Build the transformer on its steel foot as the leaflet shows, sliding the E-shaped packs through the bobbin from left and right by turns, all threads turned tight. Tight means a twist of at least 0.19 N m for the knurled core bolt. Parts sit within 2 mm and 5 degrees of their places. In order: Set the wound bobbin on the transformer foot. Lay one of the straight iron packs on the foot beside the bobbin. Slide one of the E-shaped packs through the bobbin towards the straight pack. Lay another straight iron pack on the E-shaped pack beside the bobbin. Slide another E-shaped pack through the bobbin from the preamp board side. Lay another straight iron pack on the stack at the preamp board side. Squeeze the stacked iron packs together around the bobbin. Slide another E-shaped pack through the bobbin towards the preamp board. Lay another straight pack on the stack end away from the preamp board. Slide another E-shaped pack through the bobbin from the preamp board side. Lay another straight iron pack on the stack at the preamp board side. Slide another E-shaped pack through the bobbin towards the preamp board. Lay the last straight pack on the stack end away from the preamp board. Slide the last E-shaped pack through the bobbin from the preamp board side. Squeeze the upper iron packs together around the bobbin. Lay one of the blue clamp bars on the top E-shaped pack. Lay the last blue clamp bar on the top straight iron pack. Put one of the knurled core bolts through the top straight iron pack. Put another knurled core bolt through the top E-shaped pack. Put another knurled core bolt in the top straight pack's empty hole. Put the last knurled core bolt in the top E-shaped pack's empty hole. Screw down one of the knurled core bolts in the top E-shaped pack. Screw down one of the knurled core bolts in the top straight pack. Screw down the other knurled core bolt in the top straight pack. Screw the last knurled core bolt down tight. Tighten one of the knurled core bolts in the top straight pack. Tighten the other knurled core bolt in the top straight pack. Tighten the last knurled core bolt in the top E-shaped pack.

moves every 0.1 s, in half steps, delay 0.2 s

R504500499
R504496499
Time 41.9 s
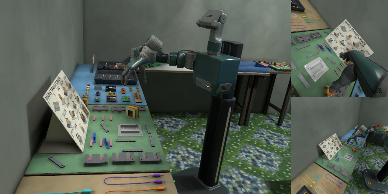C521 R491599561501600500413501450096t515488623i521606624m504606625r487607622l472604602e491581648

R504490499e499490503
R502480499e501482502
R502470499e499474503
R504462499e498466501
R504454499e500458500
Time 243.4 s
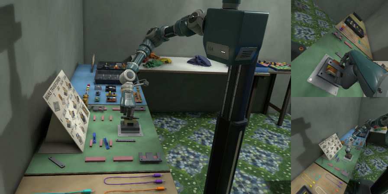C521 R488643547501600499515499401011t518528606i518564608m506544564r490541556l478542551e514546626

Rm500500504r500500502
Rm500501503r500500502l500500502
Rm500500502r500500502
Rr500500502
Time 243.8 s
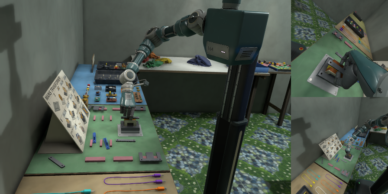C521 R488643547501600499515499401013t517527607i517567608m506543572r490541562l478540556e514546626

Rr500500502l500500502
R502496499502502499500t500498500i500503500
R504482499503506501500t499492500i499508499r500500501
R504468499501512504500t498488502i498513502l501499501
R504472499501524504500t497485510i498516511
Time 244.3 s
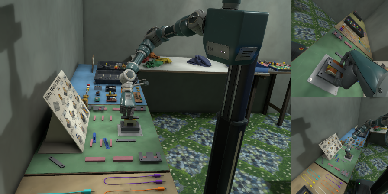C521 R488643547502600500514500401015t517525607i517568608m506543574r490541565l478540559e514546626

R504484499504534505500t499486515i499514517
R505490496504538505500t501484514i500515513
R506490494504540505500t501483508i500513506
R509492495503542503500t500484501i500511500e519506512
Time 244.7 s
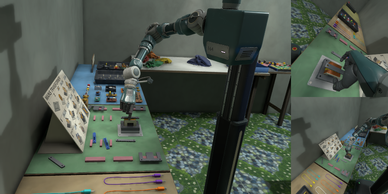C521 R488638547498600503495503400044t515507620i515589623m506543574r490540566l479539560e515541628

R508494497504542505500i500509498e526518514
R506496498505546507500
R503494497505550507500
R502494495505552507500
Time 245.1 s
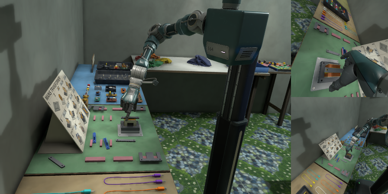C521 R489637546497600507465505407070t515489623i515604624m506543574r490540566l479539560e519542631

R501494496505552509500
R501494496505554509500
R503494497505556509500
R503494497505556509500
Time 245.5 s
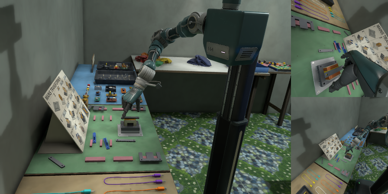C521 R489636546495599513432506427071t515488623i515605624m506543574r490540566l479539560e524549631

R505496496506556506500
R503496497506548506500
R503498497504536505500
R504498499503522503500
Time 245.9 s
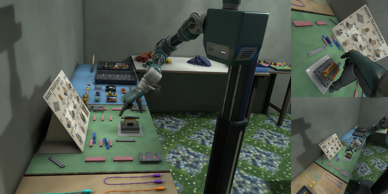C521 R489635546496598518408504461071t515488623i515605624m506543574r490540566l479539560e529563626

hold
hold
hold
hold
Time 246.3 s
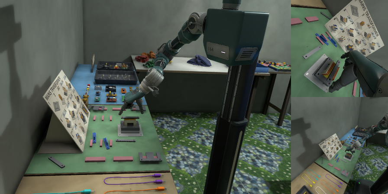C521 R489634546497598521403502474071t515488623i515605624m506543574r490540566l479539560e532570622

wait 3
Ri501500500m500500503
Ri504500501m499503520
Ri507501501m498522541
Ri507500501m499547545
Rm501551528
Rm502539508
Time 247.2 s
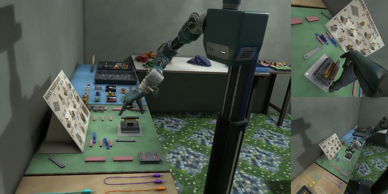C521 R489634546497598521404503474073t515488623i519606624m505547598r490540566l479539560e531570622

Rm501521500
hold
R502502499500502500500
R500514500500504500500
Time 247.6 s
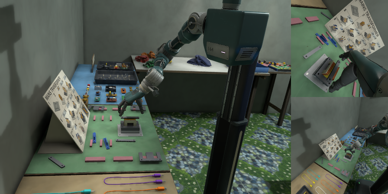C521 R489634546497598521404503474096t515488623i523604625m506603626r490540566l479539560e531570622

R500530500500508500500
R502534499
R502526499
R502514499
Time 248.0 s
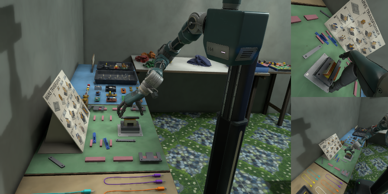C521 R489638546498598521403503477096t515488623i523604625m506606625r490540566l479539560e532572621

hold
hold
hold
Rt500504501i500496500m500495500
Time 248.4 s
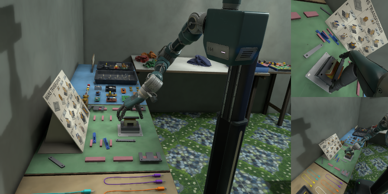C521 R489641546498598521403503478096t515488623i523604625m506606625r490540566l479539560e534574620

Rt500510501i500496500m500490500
Rt500508501i500497500m500495500
Rt500501500i501502499m500501500
hold
hold
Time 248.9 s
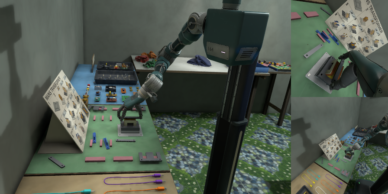C521 R489641546498598521403503478090t515494624i523596627m506601625r490540566l479539560e534574620

Rt500507501i500507498m500498500
Rt500512502i500505499m500495501r500500498l500501498
Rt500514502i500502500m500493501r500500497l501500497
Rm500492500r500500497l501500497
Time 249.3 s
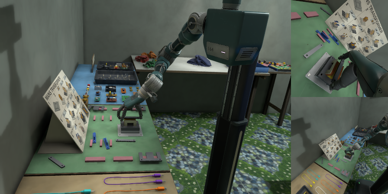C521 R489641546498598521403503478090t515494624i524596627m506603625r490540566l479539560e534574620

Rt499509501m500490500r500500497l501500497
Rr500500497
Rr500500497l500500498
Rr500500497l500500498
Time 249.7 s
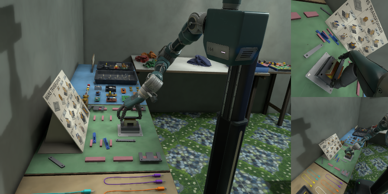C521 R489641546498598521403503478087t516498625i523596627m506604625r490540562l479539556e534574620

hold
R504496494r500501497l500501498
R505486485
R510482469500498500500
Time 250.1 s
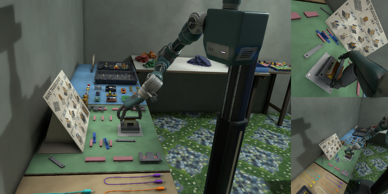C521 R489641546498598521403503478087t515497625i523596627m506604625r490540559l479540553e534574620

R514490450498496501500r499501499l500501499e494522470
R515510452498496501500
R508534474
R505548496r500502499l500501499
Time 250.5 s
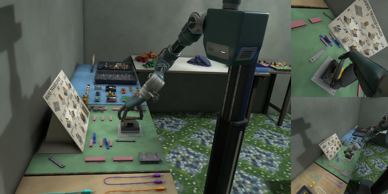C521 R490639538497598520403502476087t515497625i523596627m506604625r490541557l478541552e533577616

R502542506
R503526508
R503510503
R502502499
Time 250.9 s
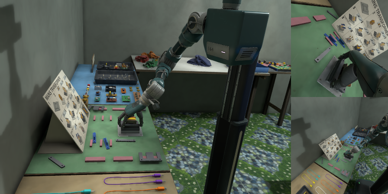C521 R491648537498598520403503475087t515497625i523596627m506604625r490543556l478542551e535581613

hold
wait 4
R503500501
R501502502497500499500
R501502502
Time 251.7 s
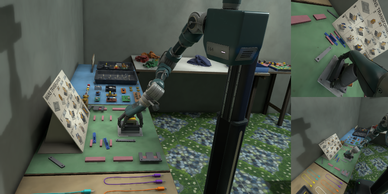C521 R491649537497598520403502475087t515497625i523596627m506604625r490543556l478542551e535581613

R503504501
hold
hold
hold
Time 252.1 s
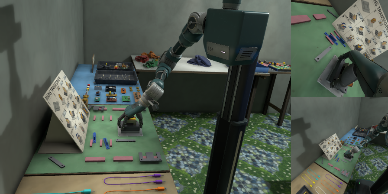C521 R491650538498598519403503475087t515498625i523596627m506604625r490543556l478542551e535580613

R502500499t499504501i500501500m501495501
Rt500499500i500501500m500499500
Rm500501500
Rt500499500i500501500m500502500
Rt500498500m500502500
Rt500497500
Rt500496499i500502499r500499501l500500501
Rt500495499i500505499r500498504l500498504
Ri500506498r500499503l501497504
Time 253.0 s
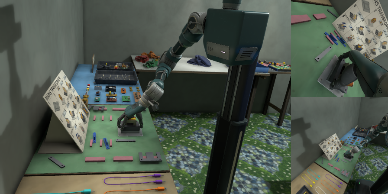C521 R491650538498598519403503475093t515494625i523598627m506607625r490543556l478542551e535580613

Rt500497499i500505498r500498506l501499503
Ri500503499r500499504l501498503
Rm500500501r500500504l501498503
Rt500499500i500501500r500500502l501499503
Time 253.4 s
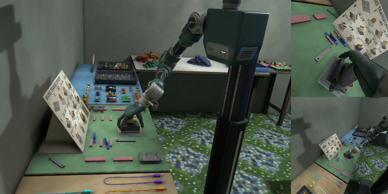C521 R491650538498598519403503475096t515489623i523603625m506607625r490541560l478540555e535580613

Ri500501500r500500502
Rr500500502
Rr500500502l500501501
hold
hold
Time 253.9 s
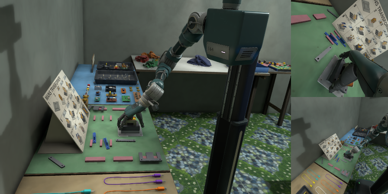C521 R491650538498598519403503475096t515488623i524606624m506607626r490541565l479538558e535580613

R505482490l500500501
R505464485
R506442494
R507434514498502501500
R509448560496504499500e492432567
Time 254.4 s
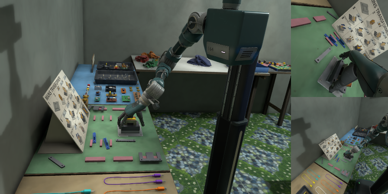C521 R491646536498598519403503475096t515488623i524606624m506607626r490541566l479539560e535581613

R510470603494504500500e495392598
R509484624492504501500
R509488624491506499500
R508492623491506499500
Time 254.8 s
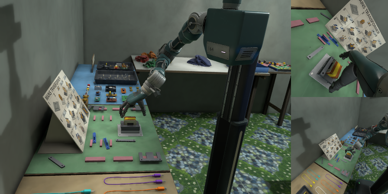C521 R492636548498599516403502477096t515488623i524606624m506607626r490541566l479539560e533567626

R509496620491504499500
R509502620491504499500
R508508621493506498500
R507524619493506498500
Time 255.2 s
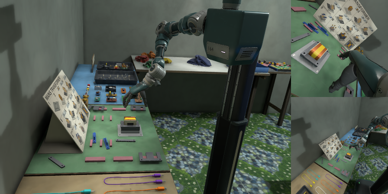C521 R494634575499600509402500481096t515488623i524606624m506607626r490541566l479539560e528533639

R508538616493506498500
R510548605493506498500
R508550586496506499500
R507540561498504501500
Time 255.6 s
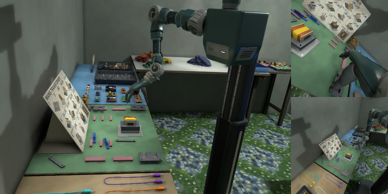C521 R495638597500600504401500484096t515488623i524606624m506607626r490541566l479539560e518515634

R505526538498502501500
R502512516
hold
hold
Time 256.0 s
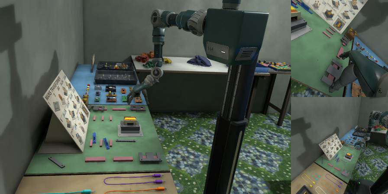C521 R496648615500600500401500487096t515488623i524606624m506607626r490541566l479539560e522520637

hold
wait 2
R499498496
hold
hold
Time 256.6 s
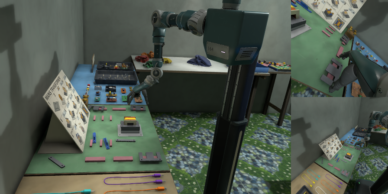C521 R496648616500600500401500488096t515488623i524606624m506607626r490541566l479539560e522521637

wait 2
Ri499500500r500500503l500500501
Ri498500500m499499500r499501525l501497513
Ri498500500r496527550l499509537
Rm498500500r497557549l494542546
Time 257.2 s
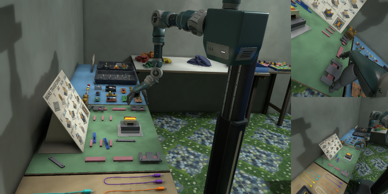C521 R496648615500600500401500488096t515488623i523606624m506607626r490540569l479539561e522521637

Rr499557527l492562527
Rr501533506l495550505
Rr501516498l499526493
Rr500509498l500510496
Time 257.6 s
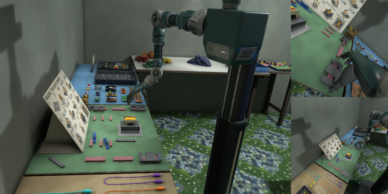C521 R496648615500600500401500488096t515488623i521606624m504607626r487590624l473577610e522521637

R503506497t500502501i500499501m500499500r500504498l500503498
R507518495500502500500t500509502i499495501m500497500l500501500
R507526495t500503501i500498501m500498500
R503526497t500499500m500498500l500499501
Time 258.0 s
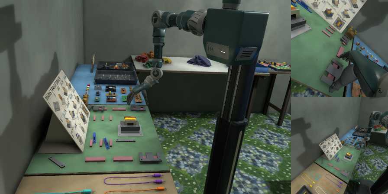C521 R496649615500600500401500488096t515489623i521605625m504606626r488605622l472603603e523521637

R503522497t500497499i500501500l500499500
R502518499
R502512499
hold
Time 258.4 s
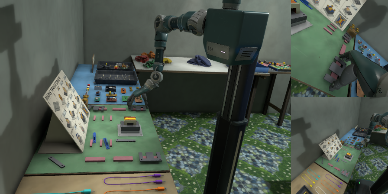C521 R497655615500600500401500488096t515491624i521604625m504604626r488605621l472601604e527527639

R501500497
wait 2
Rt502511502i501504499m500499500r499509497
Rt502513502r498509497
Rt502513502r498509497
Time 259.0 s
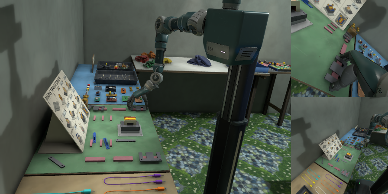C521 R497656615500600500401500488096t515491624i521604625m504604626r488605621l473599605e528529639

Rt502515501i501504499r499508497
Rt503517501i501504499m501496500r500507497
Rt503519500i502504498m501494500r500506498
Rt502520499i502504498m501491501r500504498
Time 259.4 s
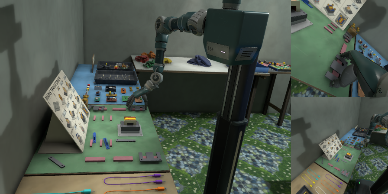C521 R497656615500600500401500488093t518500625i522610623m504607625r486618617l473599605e528529639

Rt502523499i501504498r500504499
Ri500504498r500503499
hold
Rt500506500i499504498
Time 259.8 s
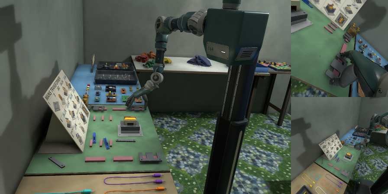C521 R497656615500600500401500488092t520504625i523613621m504609624r486624615l473599605e528529639

Rt500508501
R497496497t500511501i499504498
R500480494t500514501i500504498
R500464487t500519500i501504498
R493464456500498500500t500523499i501504498
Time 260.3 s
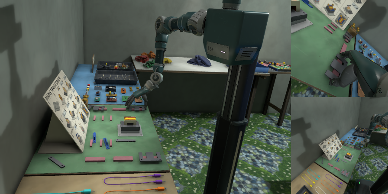C521 R497656615500600500401500488095t520502625i522618619m504608625r486625614l473599605e528529639

R485472423500494500500
R478478393500492500500
R475482379500490500500
R475482373500490500500
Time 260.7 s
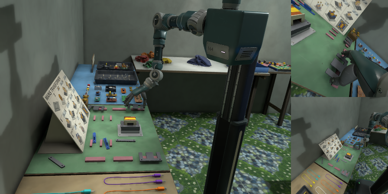C521 R495650606500600500401500486094t521508626i523621617m504612624r486625614l473600605e525525638

R475482377498490501500
R479488384498490501500
R487496398500492500500
R496504425
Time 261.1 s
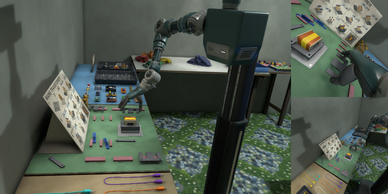C521 R489646580501600499402501480093t522509626i523621617m504613623r486625614l473600605e528536638

R502508452501498502500
R504506477
hold
hold
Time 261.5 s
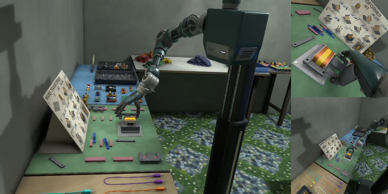C521 R487647563501600500403501476093t522509626i523621617m504613623r486625614l473600605e531550634

hold
hold
hold
hold
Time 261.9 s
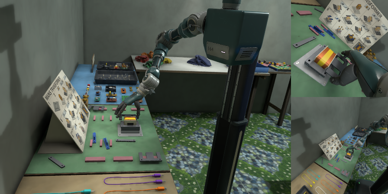C521 R488647563501600500403501476093t522509626i523621617m504613623r486625614l472600604e531552634

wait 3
R504498499
R504498501
hold
hold
R502498499
hold
